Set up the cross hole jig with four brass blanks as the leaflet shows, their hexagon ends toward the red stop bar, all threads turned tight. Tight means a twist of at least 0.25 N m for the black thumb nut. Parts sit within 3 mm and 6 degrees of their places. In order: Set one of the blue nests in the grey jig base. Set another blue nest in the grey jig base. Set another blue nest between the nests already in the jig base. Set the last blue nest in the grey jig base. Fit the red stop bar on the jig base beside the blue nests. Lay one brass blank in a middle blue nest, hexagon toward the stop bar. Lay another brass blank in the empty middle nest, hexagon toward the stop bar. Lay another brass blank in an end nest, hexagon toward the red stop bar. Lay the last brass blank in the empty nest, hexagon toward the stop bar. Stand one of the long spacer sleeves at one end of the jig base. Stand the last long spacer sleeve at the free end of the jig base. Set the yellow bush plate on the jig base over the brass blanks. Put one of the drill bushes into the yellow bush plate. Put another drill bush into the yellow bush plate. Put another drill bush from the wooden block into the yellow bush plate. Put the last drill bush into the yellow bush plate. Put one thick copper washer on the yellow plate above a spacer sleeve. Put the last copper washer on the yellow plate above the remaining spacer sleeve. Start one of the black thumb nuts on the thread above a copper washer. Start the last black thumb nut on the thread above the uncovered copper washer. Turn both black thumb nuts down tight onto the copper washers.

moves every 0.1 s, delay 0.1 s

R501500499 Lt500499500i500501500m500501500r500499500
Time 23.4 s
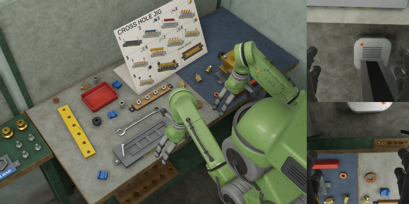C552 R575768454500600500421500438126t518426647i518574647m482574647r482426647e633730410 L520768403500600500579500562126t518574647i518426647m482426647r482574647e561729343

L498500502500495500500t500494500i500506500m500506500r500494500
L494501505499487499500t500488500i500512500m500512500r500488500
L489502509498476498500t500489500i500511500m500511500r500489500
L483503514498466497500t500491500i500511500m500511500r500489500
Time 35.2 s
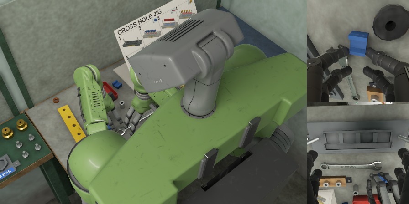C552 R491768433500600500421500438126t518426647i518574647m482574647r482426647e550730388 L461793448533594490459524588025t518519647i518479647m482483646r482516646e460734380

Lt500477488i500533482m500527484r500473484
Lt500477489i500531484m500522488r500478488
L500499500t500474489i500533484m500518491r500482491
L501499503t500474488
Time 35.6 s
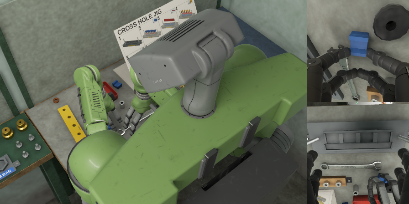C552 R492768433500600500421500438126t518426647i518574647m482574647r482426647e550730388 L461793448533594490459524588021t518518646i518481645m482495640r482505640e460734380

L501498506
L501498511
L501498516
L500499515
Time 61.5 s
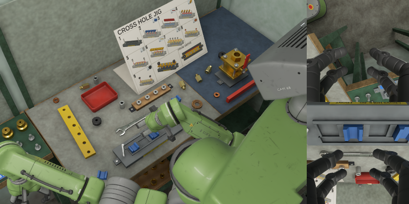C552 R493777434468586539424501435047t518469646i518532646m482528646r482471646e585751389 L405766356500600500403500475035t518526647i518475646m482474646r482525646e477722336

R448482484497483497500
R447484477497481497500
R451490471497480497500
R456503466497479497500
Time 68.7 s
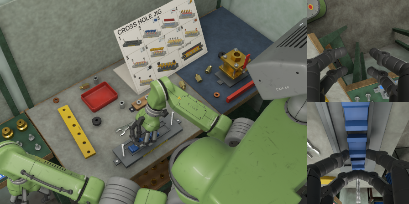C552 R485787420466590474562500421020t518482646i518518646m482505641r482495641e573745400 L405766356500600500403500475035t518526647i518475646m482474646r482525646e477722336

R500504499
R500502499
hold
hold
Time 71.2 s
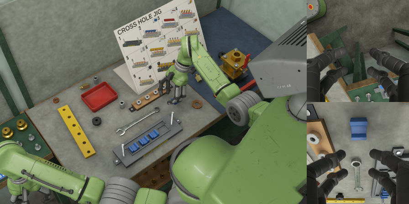C552 R517785474471594480558500419038t518473646i518527646m482526646r482474646e577736422 L405766357500600500403500475035t518526647i518475646m482474646r482525646e477722336

R505501501
hold
hold
hold
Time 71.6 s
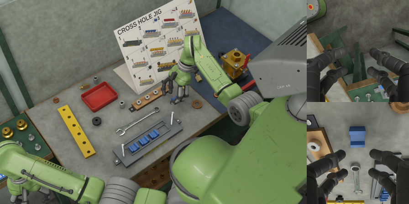C552 R518786474472594480558500419038t518473646i518527646m482526646r482474646e577736422 L405766357500600500403500475035t518526647i518475646m482474646r482525646e477722336

hold
R501504499
R501509499
R500512499
R500512499
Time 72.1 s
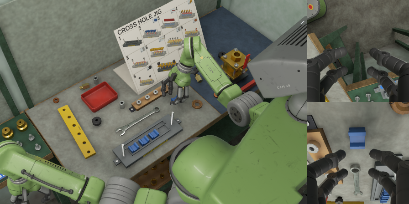C552 R518789474472594480558500419038t518473646i518527646m482526646r482474646e577737421 L405766357500600500403500475035t518526647i518475646m482474646r482525646e477722336

R501509499
R501506499500501499500
R501503500
hold
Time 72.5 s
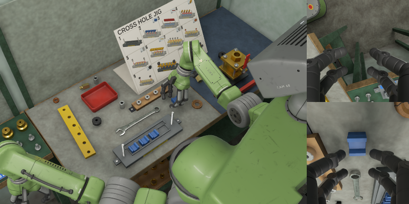C552 R518792474472594480558500418038t518473646i518527646m482526646r482474646e577738421 L405766357500600500403500475035t518526647i518475646m482474646r482525646e477722336

hold
hold
Rt500505500i500495500m500495500r500505500
Rt500511500i500489500m500489500r500511500
Rt500511500i500489500m500489500r500511500
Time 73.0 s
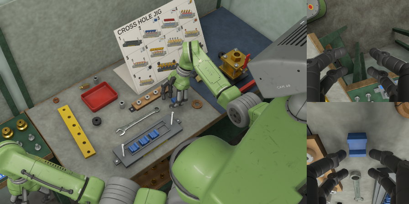C552 R518793474473594480557499418033t518476646i518525646m482524646r482476646e577738421 L405766357500600500403500475035t518526647i518475646m482474646r482525646e477722336

Ri500492500m500493500r500507500
Rt500505497i500491496m500493497r500507497
Rt500514493i500477489m500482491r500518491
Rt500523488i500466481m500472483r500528483
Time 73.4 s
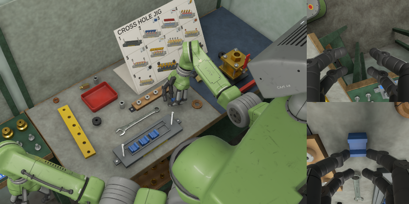C552 R518793474473594480557499418022t518481646i518519646m482509643r482491643e577738421 L405766357500600500403500475035t518526647i518475646m482474646r482525646e477722336

Ri500468483m500478487r500522487
R501493499t500525488i500466483m500480489r500520489
R501482500
R499474494
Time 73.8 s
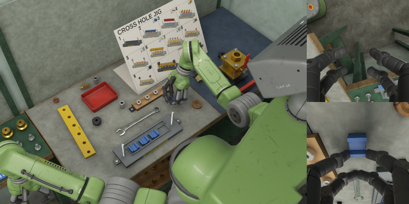C552 R518789474473594480557500418021t518482646i518519646m482505641r482495641e577737421 L405766357500600500403500475035t518526647i518475646m482474646r482525646e477722336

R495472481500499500500
R491470469
R487464461500498500500
R485461455
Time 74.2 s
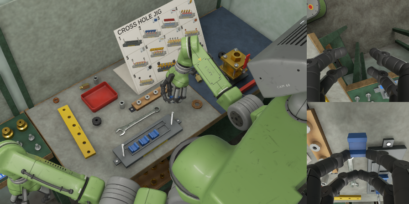C552 R514776463473594481559500419021t518482646i518519646m482505641r482495641e577736415 L405766357500600500403500475035t518526647i518475646m482474646r482525646e477722336

R484463453500498501500
R485471453
R485482454499498500500
R487492461
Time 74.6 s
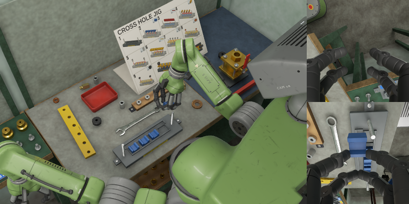C552 R508764445472594481560501420021t518482646i518519646m482505641r482495641e577734408 L405766356500600500403500475035t518526647i518475646m482474646r482525646e477722336

R491498472
R496503483
R499511492
R501522498
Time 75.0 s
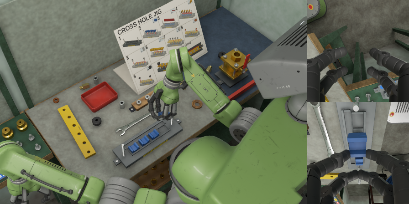C552 R503766434473594480561501421021t518482646i518519646m482505641r482495641e577737403 L405766357500600500403500475035t518526647i518475646m482474646r482525646e477722336

R502535500
R502539501
R502533500
R501520500
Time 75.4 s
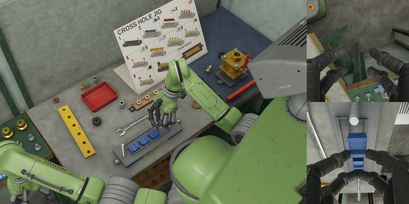C552 R504779435473594479561500421021t518482646i518519646m482505641r482495641e578742402 L405766357500600500403500475035t518526647i518475646m482474646r482525646e477722336

R502508500
hold
hold
hold
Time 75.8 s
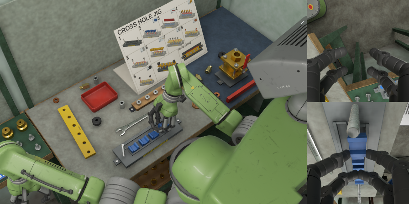C552 R504783434473594479561500421021t518482646i518519646m482505641r482495641e579744401 L405766356500600500403500475035t518526647i518475646m482474646r482525646e477722336

R502501501496499505500
R503503501493499510500
R503503501495500508500
R502502500
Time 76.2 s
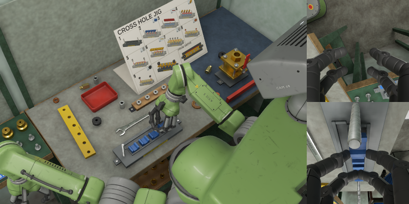C552 R504784435465590474561501421021t518482646i518519646m482505641r482495641e581745401 L405766357500600500403500475035t518526647i518475646m482474646r482525646e477722336

R502503500
R502504500
R503504501
R504503503
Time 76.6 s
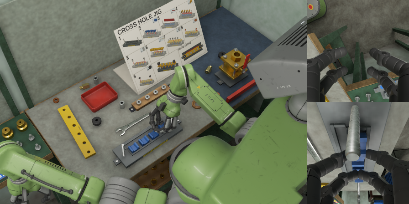C552 R504786435464589473561501421021t518482646i518519646m482505641r482495641e582746401 L405766356500600500403500475035t518526647i518475646m482474646r482525646e477722336

R504503502
R502503500
R500504499
R499504498
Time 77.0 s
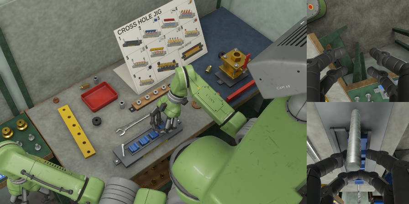C552 R504787435464589473561501421021t518482646i518519646m482505641r482495641e583747401 L405766356500600500403500475035t518526647i518475646m482474646r482525646e477722336

R500503499
hold
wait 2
Rt500513495i500481493m500489495r500510495
R502499500499500500500t500501500i500499500m500499500r500501500
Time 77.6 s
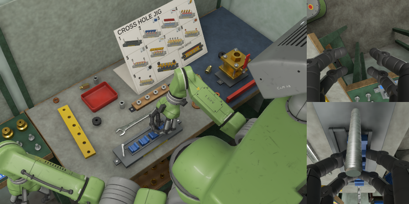C552 R504788435464589473561501421021t518482646i518519646m482505641r482495641e583747401 L405766356500600500403500475035t518526647i518475646m482474646r482525646e477722336

Rt500499500i500501500m500501500r500499500
Rt500499500i500501500m500501500r500499500
R501499499t500499499i500501499m500502499r500499499
R501498499t500498500i500502500m500502500r500498500
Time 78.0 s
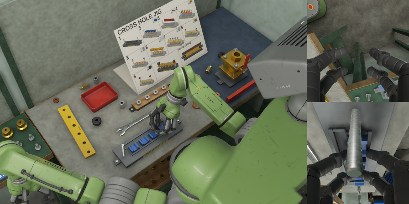C552 R504788435464589473561500421025t518480646i518521646m482507642r482493642e582747401 L405766357500600500403500475035t518526647i518475646m482474646r482525646e477722336

R501493500t500494500i500506500m500511502r500489502
R501486500m500514504r500486504
R501480500t500497500i500503500m500513503r500487503
R503475501m500509502r500491502
